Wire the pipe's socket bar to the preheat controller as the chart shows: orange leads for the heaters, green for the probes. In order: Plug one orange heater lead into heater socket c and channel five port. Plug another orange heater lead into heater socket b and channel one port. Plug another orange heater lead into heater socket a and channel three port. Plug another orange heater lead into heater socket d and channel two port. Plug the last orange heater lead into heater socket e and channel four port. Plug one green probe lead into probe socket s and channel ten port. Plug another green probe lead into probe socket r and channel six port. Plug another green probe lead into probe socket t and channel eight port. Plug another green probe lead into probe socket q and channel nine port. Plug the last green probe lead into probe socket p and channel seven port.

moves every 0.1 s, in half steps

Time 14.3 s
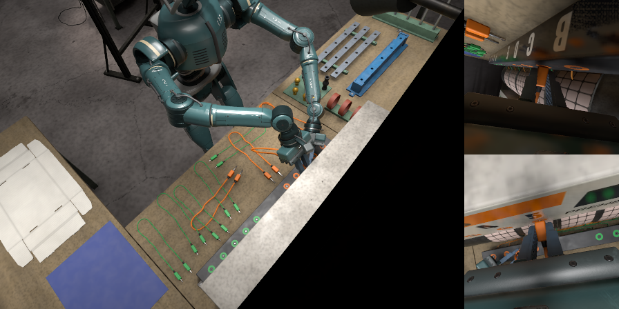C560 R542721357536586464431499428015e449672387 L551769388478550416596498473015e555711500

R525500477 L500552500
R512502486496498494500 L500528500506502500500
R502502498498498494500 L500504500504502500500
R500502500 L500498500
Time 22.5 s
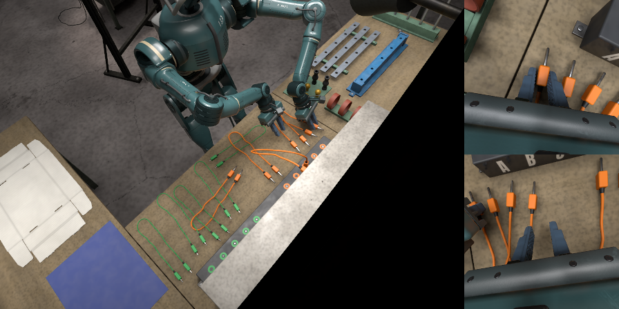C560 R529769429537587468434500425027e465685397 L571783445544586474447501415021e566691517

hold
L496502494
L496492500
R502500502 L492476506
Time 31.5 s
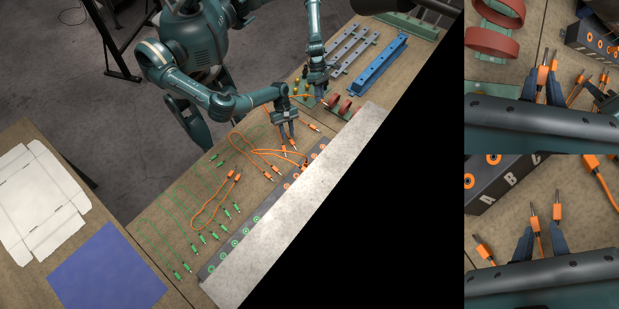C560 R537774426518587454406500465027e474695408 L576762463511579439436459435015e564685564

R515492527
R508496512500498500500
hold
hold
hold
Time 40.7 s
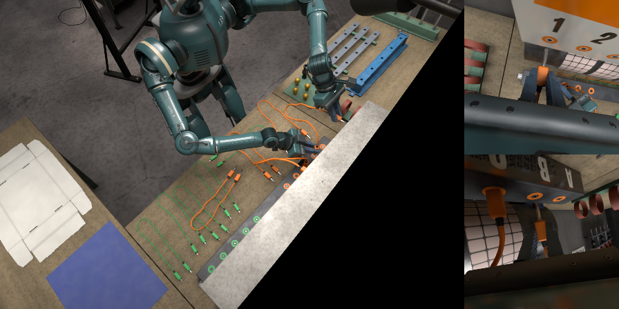C560 R562759400586550503497499600015e440723391 L576720408538586466432501427015e557667501

hold
hold
hold
R500506500 L506500494
R500512500500502500500 L510500486498502498500
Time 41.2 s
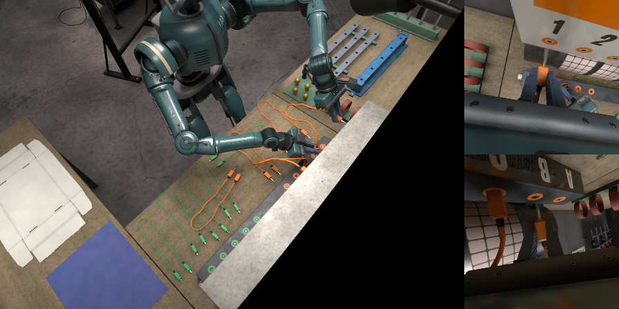C560 R562759400586550503497499600015e440723391 L577720407538586466432501427015e557667501

R500516500 L513502484
R500516500e502502502 L510500488
R500520500 L514500486
R500524500 L519500483
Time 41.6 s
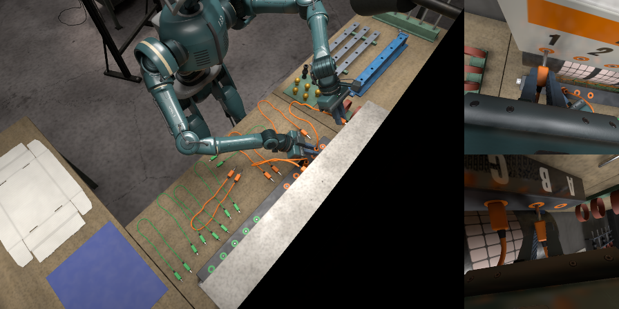C560 R562763400586550502498499600015e440724392 L580720404538585465431501428015e556668499

R500532500 L523502479
R500538500 L527502475498498498500
R500552500502500504500 L535502467
R500564498502500508500 L539502461494500496500
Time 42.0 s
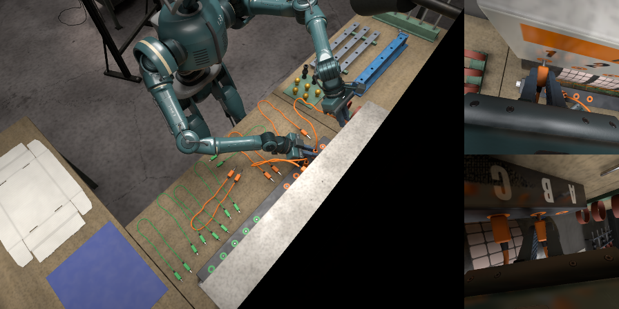C560 R562766400587548502498500600015e441727394 L582720402538586467432502427015e554670494

R500568500502500512500 L539502465
R500578500
R500580500
hold
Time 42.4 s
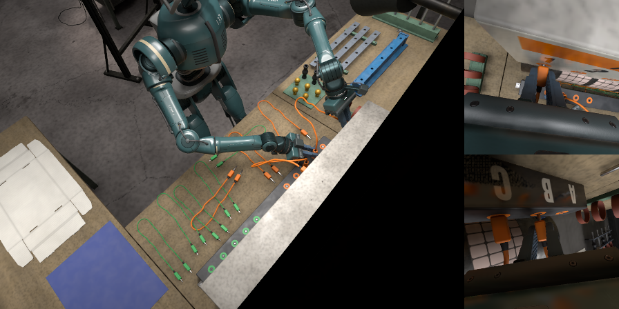C560 R562766400588548502498500600015e441727394 L584720401538586466431502427015e552672492

hold
R500576498 L525502475
R500552498502500510500 L514502486494500496500
R502526500502500508500 L504502498
R502520500502500506500 L502502500496500498500
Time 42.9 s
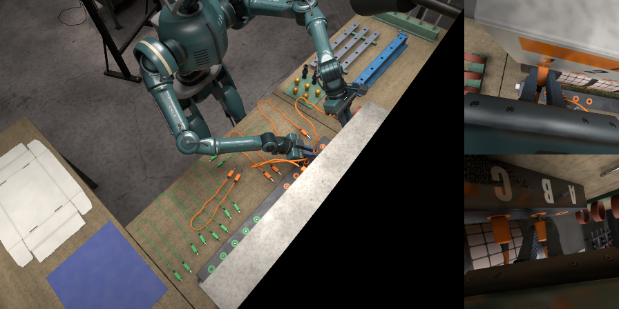C560 R562766400587549502498500600015e440727394 L584720400539585465431501427015e554671493

L502502500
R502518498
hold
R500522498 L502502498
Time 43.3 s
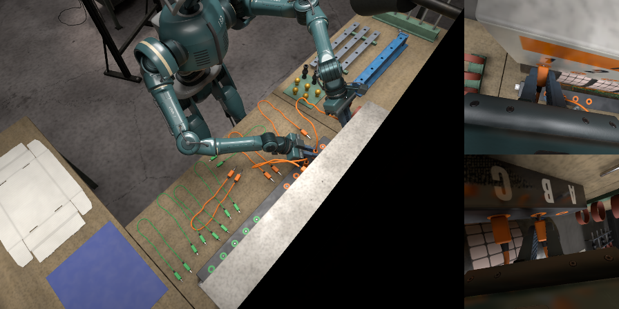C560 R562766400587549503497499600015e440727393 L584720400539585465431501427015e554671494

R500534498500500506500 L510502490498500498500
R500550500e512502506 L519500485498500496500
R500568500500500510500 L525500477496500496500
R500582500502500514500 L529500473
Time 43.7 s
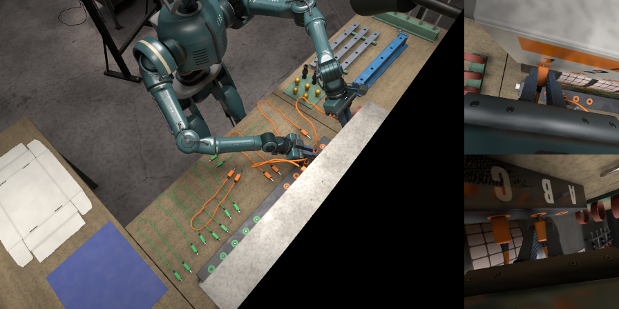C560 R562766400587548502497500600015e441726393 L584720400539586466432502427015e553672492

R500586500 L531500471
hold
L529502473
hold
hold
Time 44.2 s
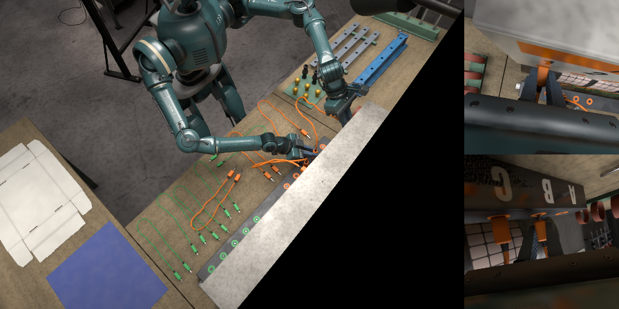C560 R562766400587548502497500600015e442726393 L584720400538586467432502427015e552672491

hold
R500542500502500510500 L514502488
R502506500502500506500 L502502500494502498500
R502496500502500504500 L500502502496500498500
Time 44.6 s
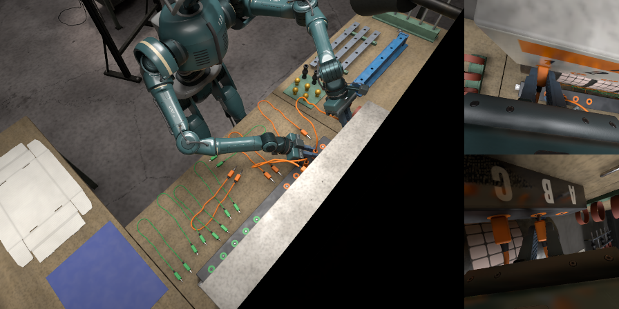C560 R562766400587549503497500600015e440726393 L584720400538585465431501428015e554671494

L500502502
hold
hold
R500510498 L502502500
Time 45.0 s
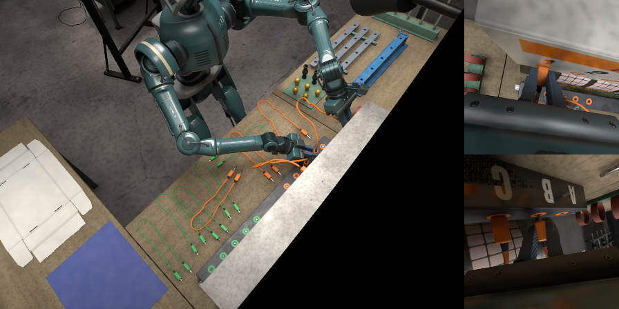C560 R562766400586550503497499600015e441726393 L584720400538585465431501428015e554671494

R500524500500500502500 L502502498
R500538500 L502502496
R500550500500502506500
R500552498
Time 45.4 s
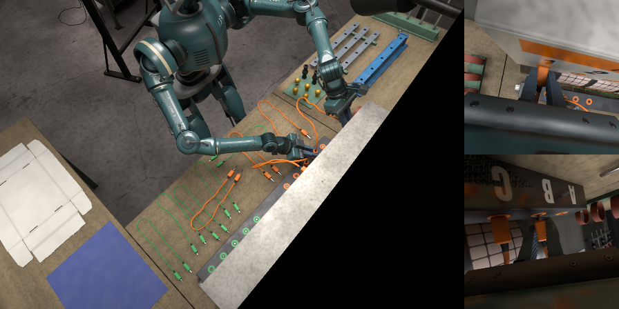C560 R562766400587549503497499600015e441726394 L584720400538585465431501428015e554671493

hold
hold
hold
R500550500
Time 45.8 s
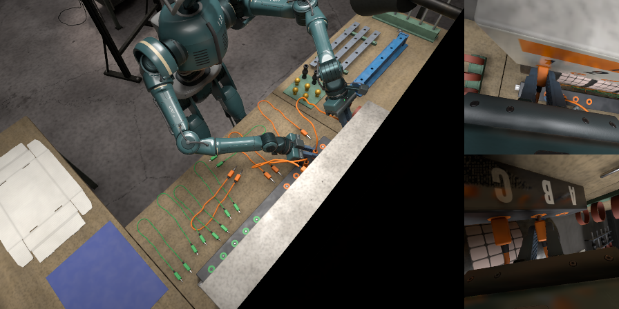C560 R562767400587549503497499600015e441727394 L584720400539585465431501428015e554671493

hold
hold
R500548498502500510500
hold
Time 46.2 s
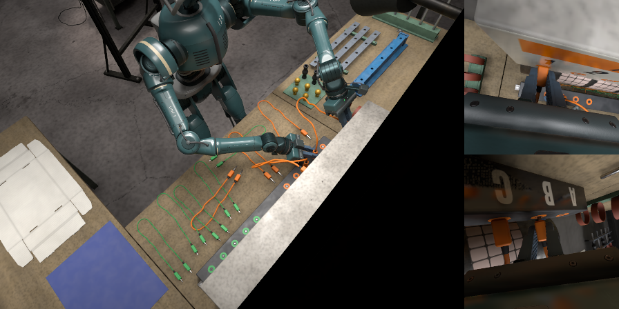C560 R562767400587550503497499600015e441727394 L584720400539585465431501428015e554671493

R500554500
R500558500500502510500
R500562500
R500562500
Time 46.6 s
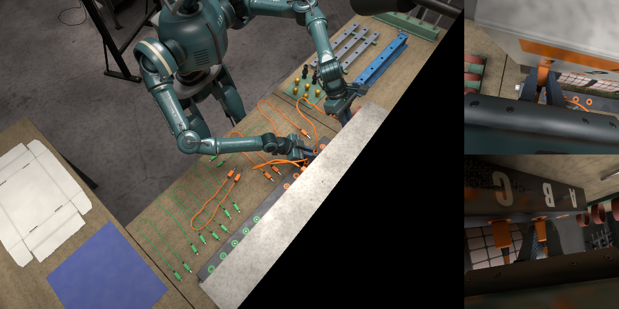C560 R562768400586550502497500600015e441727394 L584720400539585465431501428015e553671493

hold
R500556500
hold
hold
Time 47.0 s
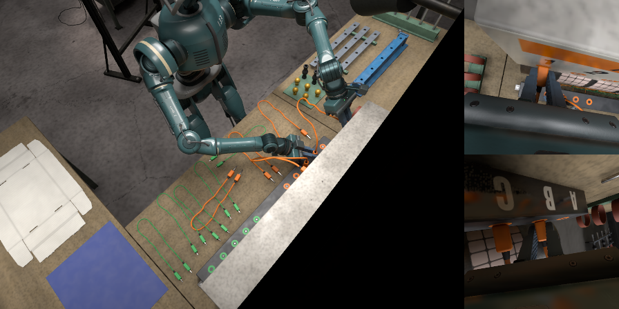C560 R562769400586550503497499600015e441727394 L584720400539585465431501427015e554671493

hold
R500524500502500506500e504496500
R500502500502500502500e498494496
R500496500e498496496
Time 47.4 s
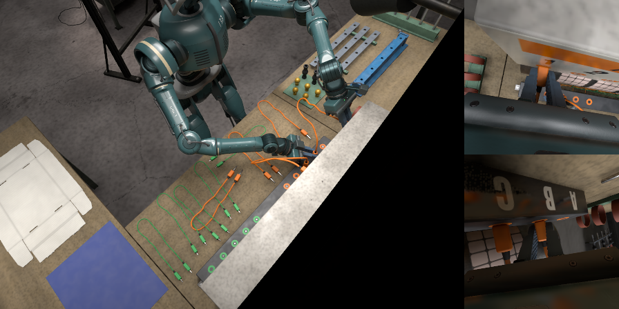C560 R562769400586551503497499600015e441726394 L584720400539585465431501427015e554671494

R500496500500500500500e498498498
L504502498
hold
hold
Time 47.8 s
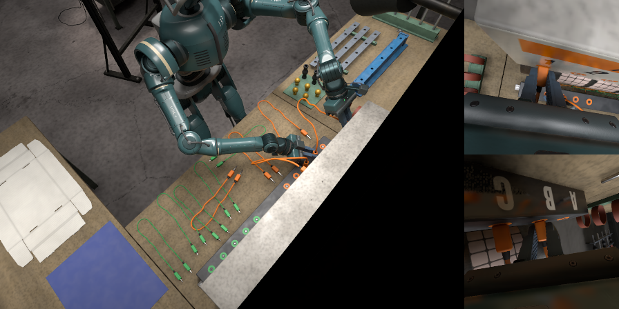C560 R562769400586551503497499600015e441726393 L584720400539585465431501427015e554671494

hold
R498502500500500500500 L504500496
R498508500500500502512 L506502496498500498512
hold
R498510500 L504502496
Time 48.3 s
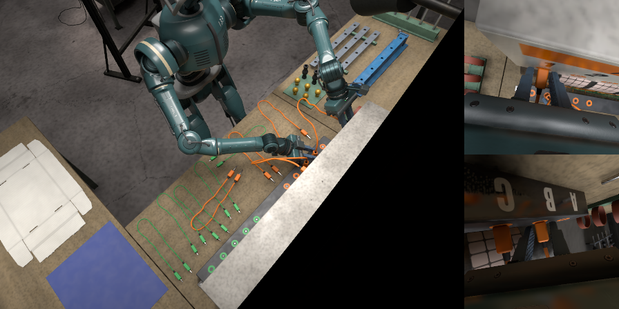C560 R562770400586552503497499600027e441726394 L585720400539585464431501427027e554671494

hold
R498502500 L498498502
R490490500 L490488510
R478476501498500500500 L479474523500500502500
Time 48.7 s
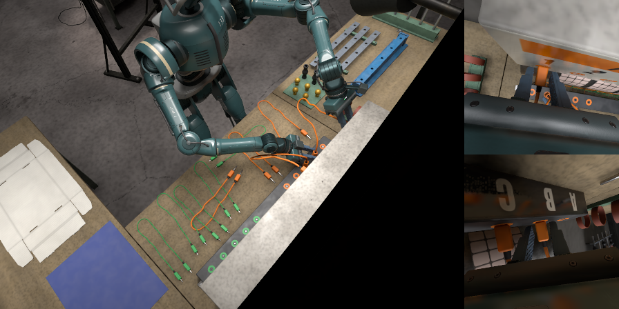C560 R561768400586552503497499600027e441726393 L583718401539585464431501427027e554670494

R462470507494498504500 L461462543502500506500
R448468512486496510500 L444458564502500510500
R433466522473492521500 L427462582503498516500
R425464532463488531500e473456467 L419470593503498520500e523466579
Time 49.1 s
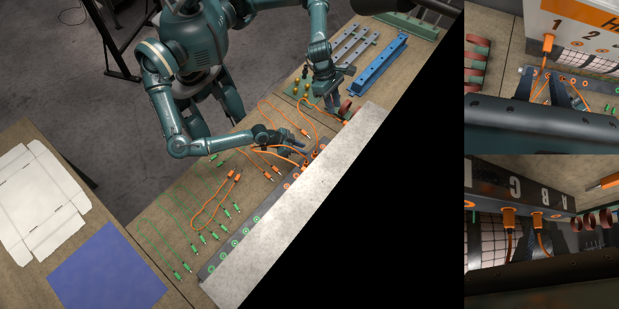C560 R549762403580560499493512599027e432724389 L571711414532588465432496427027e558664506

R427466538457482539500 L417480599505498522500e521472581
R435474542453476542500 L417488603505498524500e519484581
R445482544453472544500 L417494603507496528500e517494579
R451486544453470544500 L416498607509496532500
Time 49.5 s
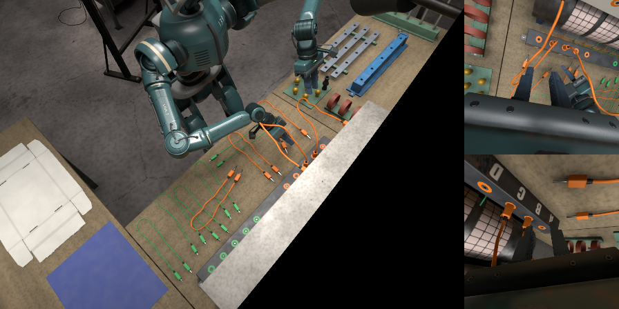C560 R536757412561578488468538587027e434713384 L554708435517593469435487425027e562660523

R455488545455466545500 L416502609511496536500
R461496543458464547500 L420512609513494538500
R467502541463462545500 L431534606515494539500e512530574
R471506541465458543500 L441556602517496537500e510536572
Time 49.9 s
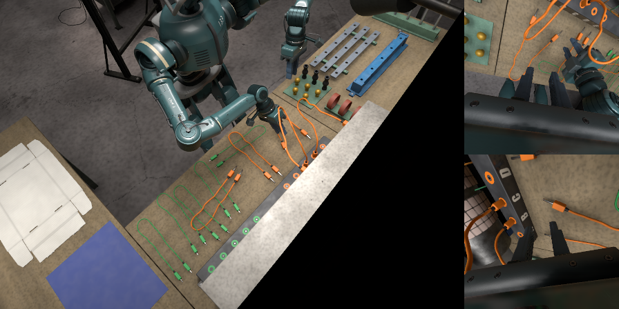C560 R528756420540589476435546561027e446703386 L538713457493597476443477421027e565663539

R473512539469454541500 L463582583515500523500e508542554
R477514539471452541500 L486606564514504508500e507546534
R481520537473450539500 L509620542508508492500e507544522
R487524536475448537500 L523624527503510480500e506540506
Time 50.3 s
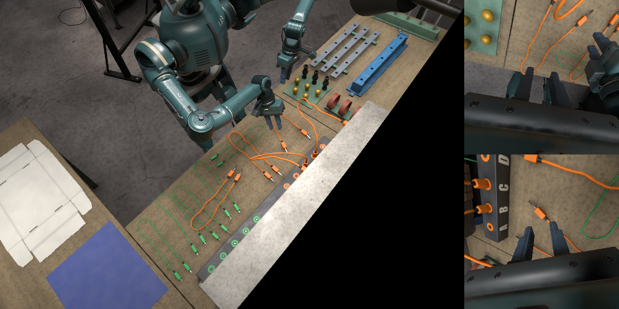C560 R523759428524592468408532523027e457698391 L536735468490598484440481422027e566672547

R493528530475446537500 L538620515495510470500
R499532524477446535500 L552614506489512462500
R509538516479450533500 L568606494484512453500
R520540505479456527500 L579594481480512451500
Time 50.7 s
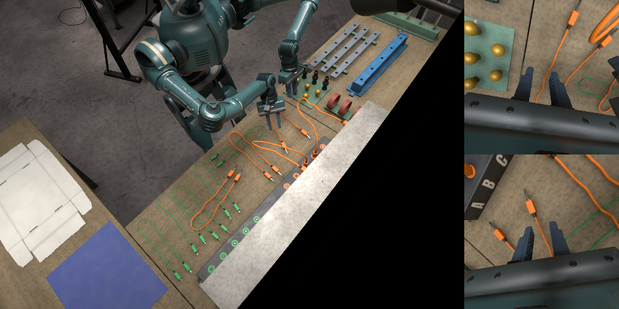C560 R524766433515590460402509483027e466696399 L548758469517596476430494428027e567681548

R528536491481468519500 L575572468479508457500
R531530483486482512500 L565550462481504469500
R525522481490492504500 L547532464487502480500
R517514485494498500500 L533520473492500488500e503510484
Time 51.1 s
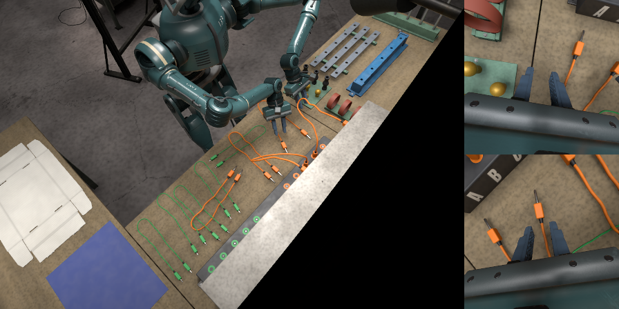C560 R529772430514587453404500471027e472697405 L559768463534587465427501431027e568689545

R508506490 L517508485e502500490
Le500500496
L502500500498500500500
L502500500
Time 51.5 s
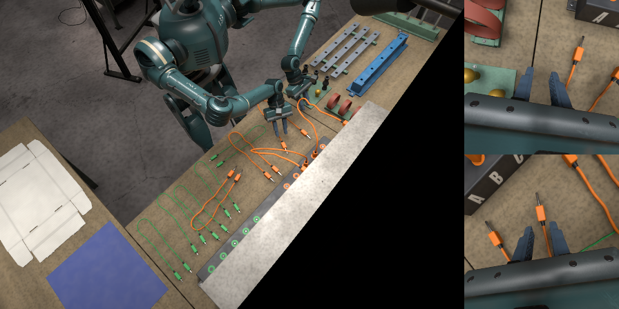C560 R530772429514587453404500471027e472697405 L561769462535586464428501431027e568689543

hold
hold
hold
hold
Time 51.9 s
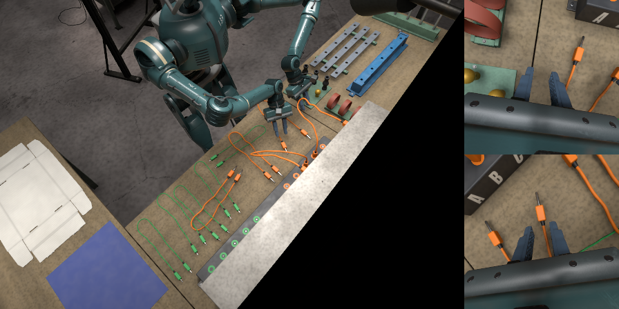C560 R530772429515587453404500471027e472697405 L561769461535586464428501431027e568689544

hold
hold
R504510488
R507520474
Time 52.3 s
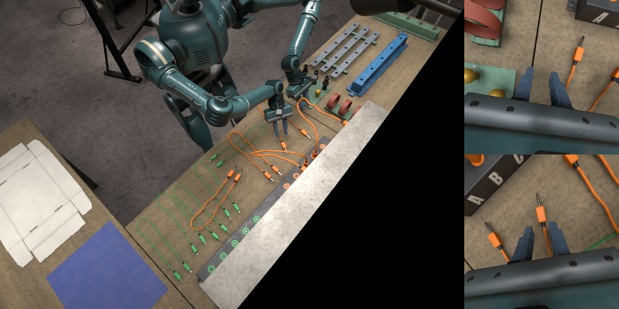C560 R530774427514587453404500471027e472697405 L561769461535586464428501431027e568689544

R509532464
R509538464
R507540472
R505536482
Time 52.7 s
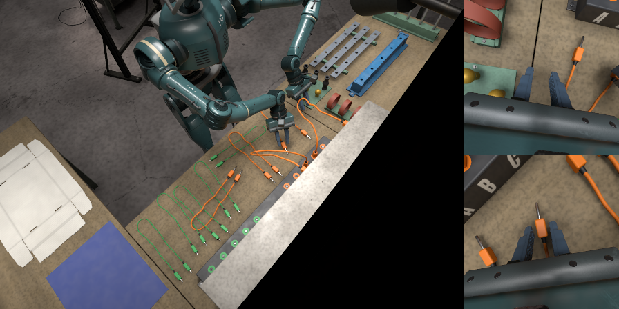C560 R532780421514587453404500471027e470701405 L561769461535586464428501431027e568689544

R504526492
R502516498500500500473
R500508500
hold
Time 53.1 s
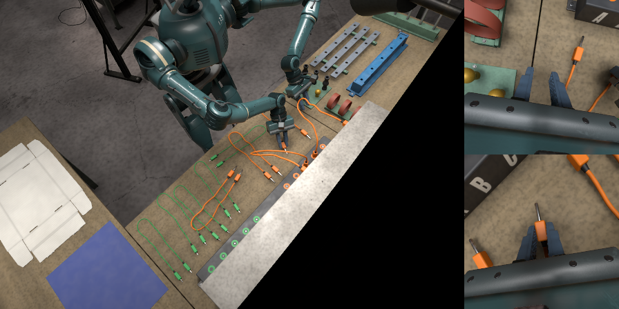C560 R532784420514587452404500472016e470703405 L561768461535586464428501431027e568689544

L500502500
R502504500 L498502498
R500490502 L490502490500502500500
R498472502502498496500 L481502477500504500500
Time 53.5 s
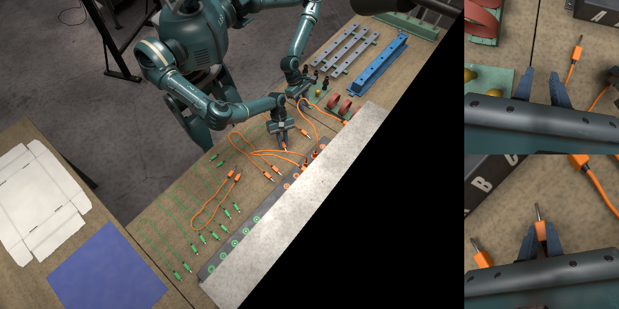C560 R532782421514587453404500471015e470702405 L560769460535586464427501432027e568690543

R494448500505498480500 L465504459500508500500
R486438500509500464500e448474440 L454508442500512500500e502504430
R484450495513502454500 L458510435500514500500
R488468494516500452500 L474510437500510500500
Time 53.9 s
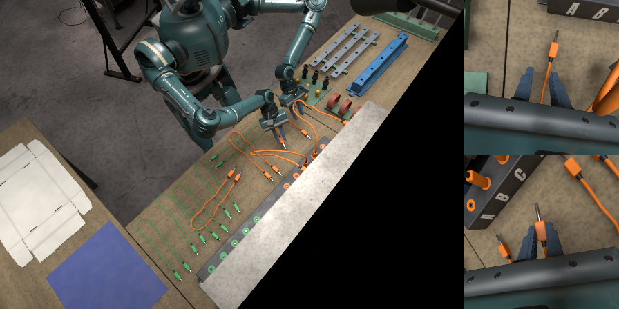C560 R530772420536584459408526472015e461698395 L552771448532586461422501438027e568691530

R494482496511500462500 L492508454500506500500
R494492498507500474500 L503506472
R498498498504500488500 L506504488500502500500
hold
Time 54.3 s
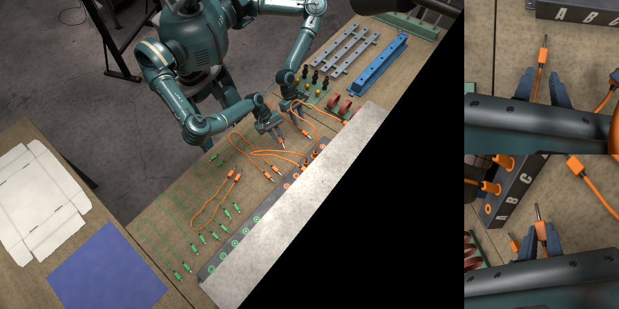C560 R529770419550579464413543474015e453699389 L552772443531586461420501440027e567692524

hold
hold
L510508490500498500500
L519518477500496500500
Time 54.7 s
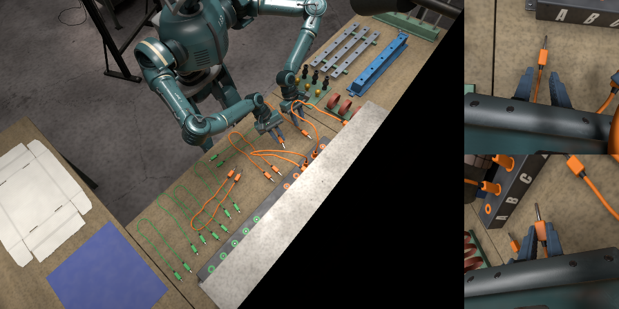C560 R529770419549579464413542474015e453699389 L553773442532586461421501439027e567692524

L525530467500494500500
L525536467
L521538477498498500500
L513536484
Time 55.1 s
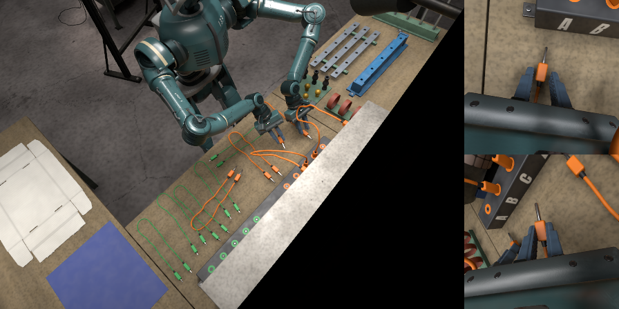C560 R529770419549579464413542474015e453699389 L558780436533586461422501437027e566696518

L506528492500498500500
L502518496500498500473
L502508498500500500500
hold
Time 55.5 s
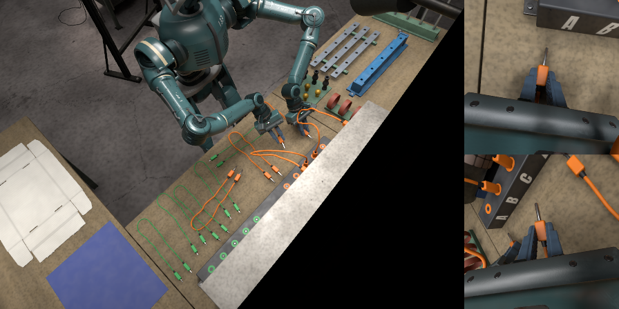C560 R529770419549579464413542474015e453699389 L559783436533586461423501436016e565699517

hold
R498500502 L496500498
R486496512 L494488502
R471490523504498504500 L490474508500498502500
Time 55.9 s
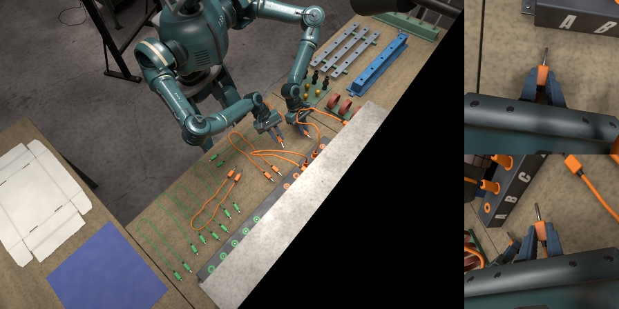C560 R527770421549579464413542474015e453699389 L558782436533586461423501437015e565698517

R447478542516494515500 L477456521498494512500
R426462556527488525500 L461446533495490524500
R414442559539480535500 L459448537491482544500
R412424557551474540500 L461456531488476560500
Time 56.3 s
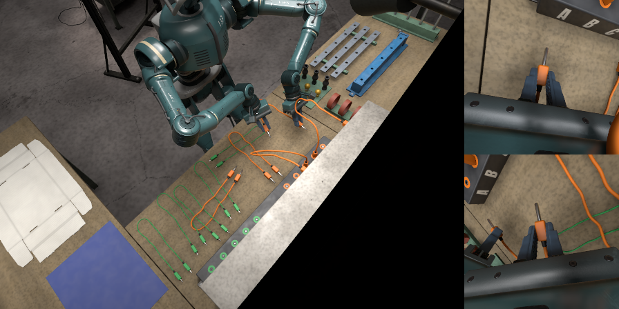C560 R512760431535593486409530472015e446693384 L551772442517590459431481430015e567694526

R420406549553472538500 L471460521490470570500
R433390540551472530500 L480462513492466574500
R453378524540474515500 L488462506494464572500
R474374507528476501500 L494466502496462570500
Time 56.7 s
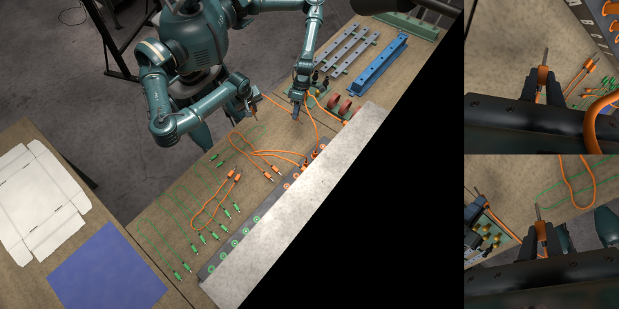C560 R500741438519596519410524465015e433683379 L547765444486588454463452420015e568693540

R496374488512480490500 L498468496500460568500
R519378471501484482500e474450501 L502472492502458568500
R546392451487488478500 L507476484504454564500
R566408434479488477500 L511478478506448560500e498512506
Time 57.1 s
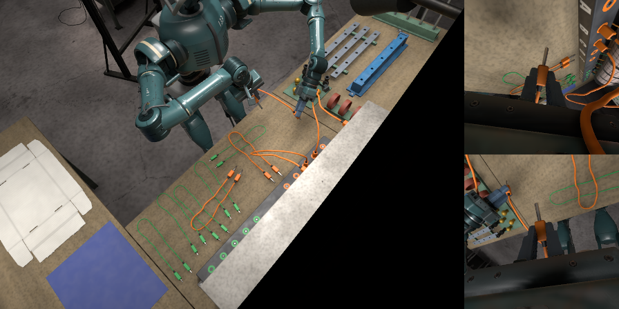C560 R505714430528594521419535453015e426674378 L547759442461573444520448417015e567697545

R583432423473490479500 L515484472508446556500
R591450415469492479500 L521490467510444552500
R599468409465492483500 L525496459508440550500
R601484407462494487500 L532496451506438548500
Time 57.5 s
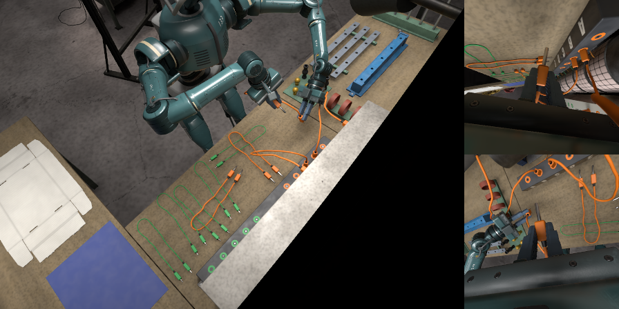C560 R524704413539592503427533440015e434669381 L552757435462562431568469434015e567700544

R601502407462494491500 L538502445504438548500
R599514411462494493500e561494526 L546506437503440544500
R595532413462494499500e565500530 L552506426499448538500
R587546419464496503500 L561506422497462530500
